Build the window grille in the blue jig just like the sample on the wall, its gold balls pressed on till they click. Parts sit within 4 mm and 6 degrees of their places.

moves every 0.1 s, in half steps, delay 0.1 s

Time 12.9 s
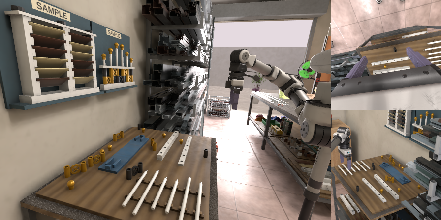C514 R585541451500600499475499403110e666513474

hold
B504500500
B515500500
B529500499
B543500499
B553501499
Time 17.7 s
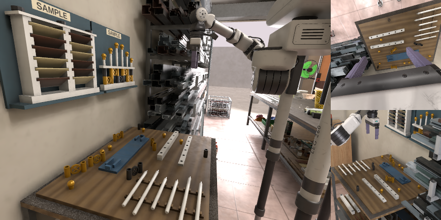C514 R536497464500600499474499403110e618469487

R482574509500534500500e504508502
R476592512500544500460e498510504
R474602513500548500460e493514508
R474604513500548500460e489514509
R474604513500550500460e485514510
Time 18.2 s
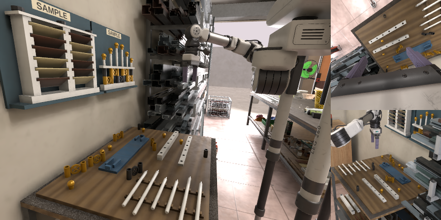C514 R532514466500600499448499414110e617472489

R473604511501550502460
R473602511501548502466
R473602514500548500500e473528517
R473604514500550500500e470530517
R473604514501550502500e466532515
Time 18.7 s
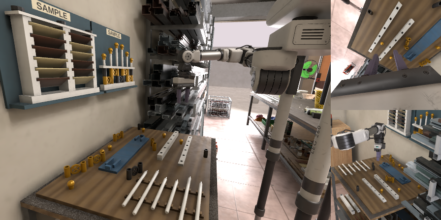C514 R524545469501600499414500449042e611478492

R473602511501548502500e464540516
R473602511500548500500e461546516
R473604514500550500500e463550514
R473604514501550502500e463554512
R474600513501548502500e461558509
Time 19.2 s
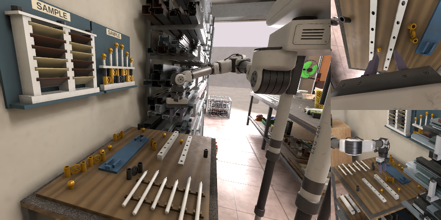C514 R516573473501600498400501493042e600490496

R476596512500546500500e464556506
R479576509500536500500
R485552507501524502500
R493524503501512502500
hold
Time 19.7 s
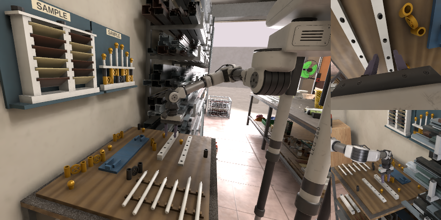C514 R511594475501600498404501527042e592503497

R500500500
R500500500500500500500
R500502500
R500512500
R499526498
R499538498
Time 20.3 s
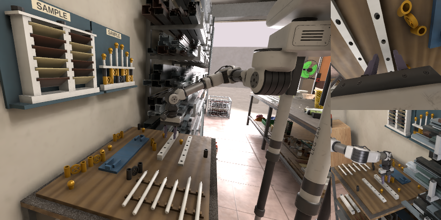C514 R510596475500600498405501531042e591504497

R499540498
R499536498e492518499
R499528498e492510499
R499516498
hold
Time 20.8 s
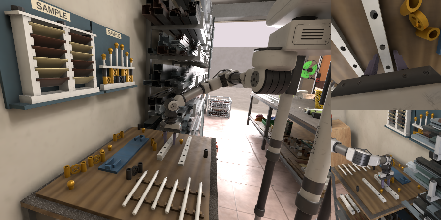C514 R509606475500600498405501531042e589509497

R500500500
R500500500501500502460
R500500500500500500460
R500500500500500500460
R500498500500500500464
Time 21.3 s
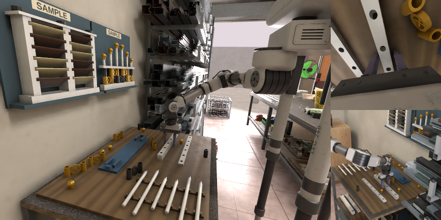C514 R510607474500600499405500531042e589510497

hold
hold
R500496500
R497476500
R493454498
R474438490501500502500
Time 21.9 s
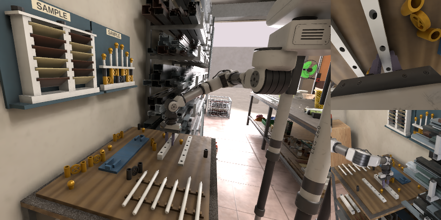C514 R509605475500600498405500531024e589509497

R451436480504500505500
R424456469502498506500e438480493
R406482463503498507500
R397498457505498509500
R395504456505498509500e410516477
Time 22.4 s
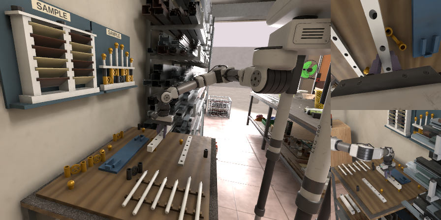C514 R495593468496600500405496530024e578504496

R394504457503498510500
R394504457503498510500
R397504457505498509500e415518461
R403506460505498509500e421512459
R421504469505498509500e434508463
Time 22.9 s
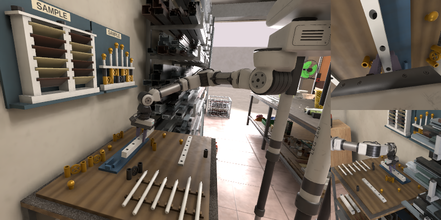C514 R470595458490599503405489529024e554510487

R447504479e459508474
R472498491501500504500
R490498498
hold
hold
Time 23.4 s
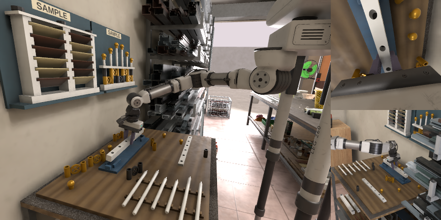C514 R455596451485599505405484528024e544511481

R502508499
R503514500
R503518500
R500516500
R499510496
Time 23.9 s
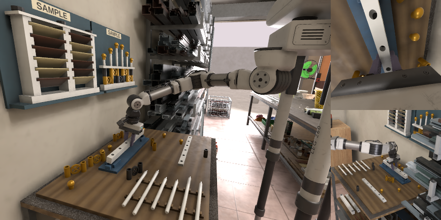C514 R456598451484599505405484528024e544513481

R498504494
R498502494
R499504496497500500500
R502506496
R502506496497500500500
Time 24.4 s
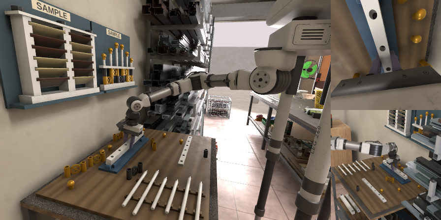C514 R455600450484599504405484528024e544514481

R503504495
R506502495
R506504495499498496500
R506506495497500487500
R505510496495500481500
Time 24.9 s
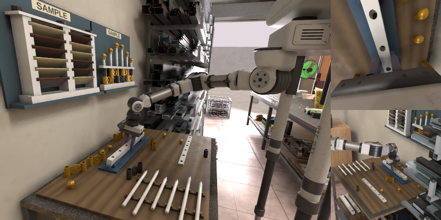C514 R456601450484599503405484528024e545515481

R503514497495500478500e471506477
R503514500495500481500e468506477
R501512502497500487500
R501510502498500494500
hold
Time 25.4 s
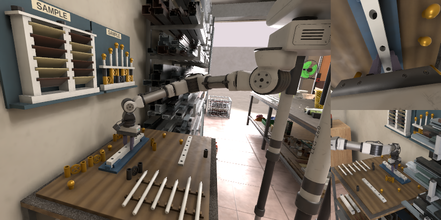C514 R456604450500600498404500528024e538517476

R500502500
hold
hold
R500500500
hold
hold
hold
R500500500500500500518
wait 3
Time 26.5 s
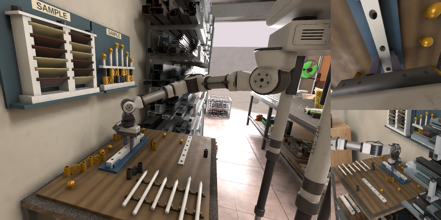C514 R456604450501600498404501528024e538518476

hold
hold
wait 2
R500482500
R500462500
R495452497498502501500
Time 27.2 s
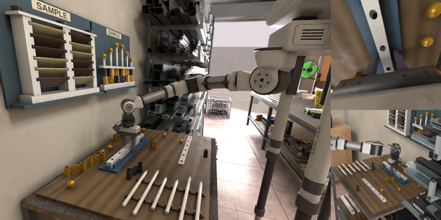C514 R456604450501600498404501528042e538517476

R487456487494506502500
R465470466488514504500e484494487
R445488447483522508488e472510474
R429498434479528512500e465522466
R424500428476532514500e467530465
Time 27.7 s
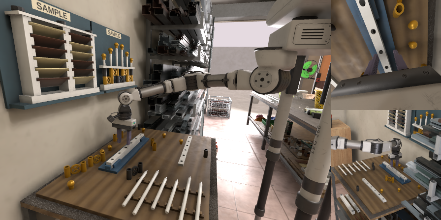C514 R449594443497600491407500537042e536515474

R421498427476532514500e466528461
R426498431477530513500e469526461
R442498447480524511500e476516470
R460498466486516508500e484514480
R479498483494508505500
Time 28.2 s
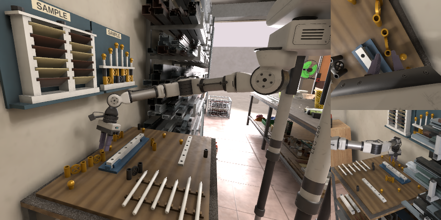C514 R432594427483595474419502559030e527521464

hold
hold
R500502500
hold
R496512495
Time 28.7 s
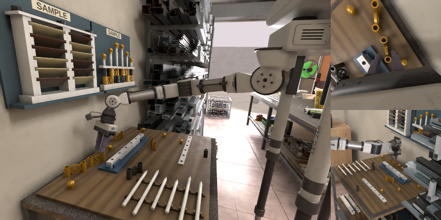C514 R428594424480594471422502563030e527522462

R494524492
R492534491
R492538491
R492534493
R494526492500502500470
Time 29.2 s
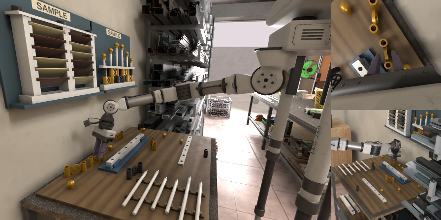C514 R427601421480594471422502563030e525526459

R497514497
R499504498500500500500
hold
hold
hold
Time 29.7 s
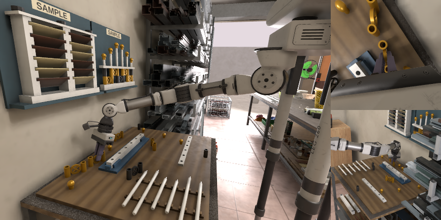C514 R426604421480594471423503563009e524528457

R500496500
R503480500500498500500
R510462500500494500500e508474519
R533450499500484500500
R556452499500472500500
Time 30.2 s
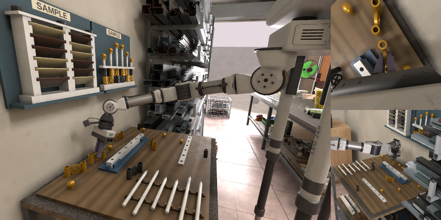C514 R428598421480594471421502561007e525526459

R576462498500460500500
R583474498499454498500
R573482498499462498500e536492538
R553488499499472498500e526492526
R528494500500484500500e513498513
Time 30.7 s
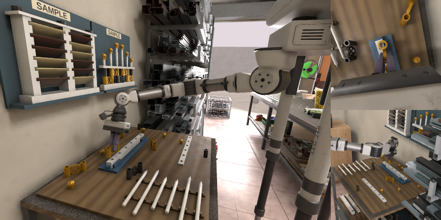C514 R446590421490593466405501532007e535522472

R509500498e503500503
hold
hold
R500508500
R500516503
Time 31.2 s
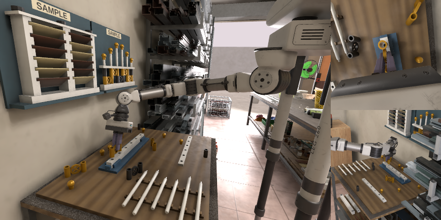C514 R448590421491593465404501527007e536521473

R498518501
R498514501500500500519
R500508500
hold
hold
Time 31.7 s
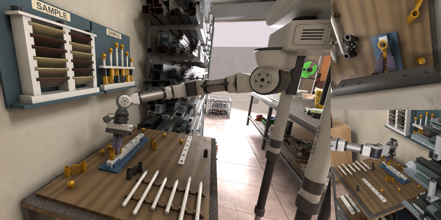C514 R448593421491593465404501527007e536523473

hold
hold
hold
hold
R500476500
R499454498
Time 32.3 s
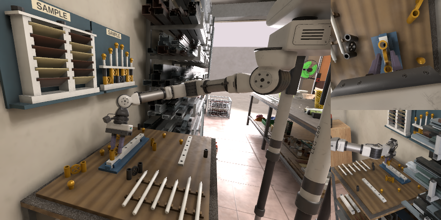C514 R448593421492593465404501527026e536523473

R492444496498504501500
R482452491497510500500e489476496
R454470478494522502500e478486482
R427492464491534508504e464498468
R408510453488542510500
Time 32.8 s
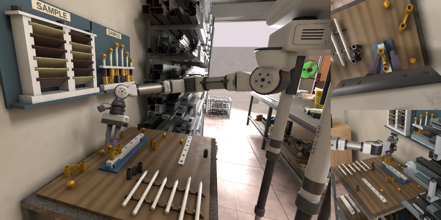C514 R441582417486592464408501538026e534518472

R403520452488548510500
R408536453486550508500
R422548457488548510500
R444550468489538509500
R467540481493528508500e491520479
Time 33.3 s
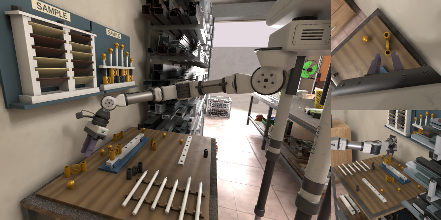C514 R419590405465586464431502572030e524524458

R485524491497514505500e497506493
hold
hold
hold
R495512497500502500500
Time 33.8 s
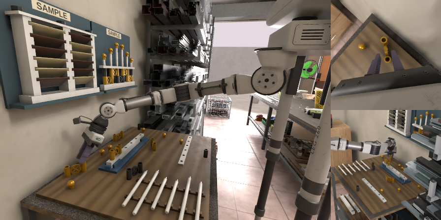C514 R416595403460585465438503578030e523527456

R488524492
R484532487
R483532488
R486530488
R488524492
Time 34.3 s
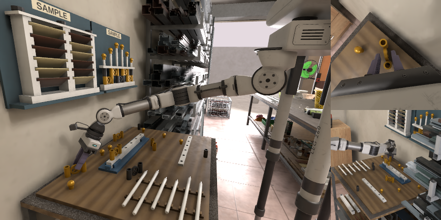C514 R413602401460585465438503579030e520530450

R493514495
hold
hold
R500498500500500500470
hold
R500500500
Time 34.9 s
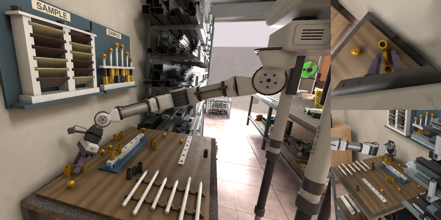C514 R412604400459585465439503579030e519532447

hold
hold
hold
R500498500
R503480503
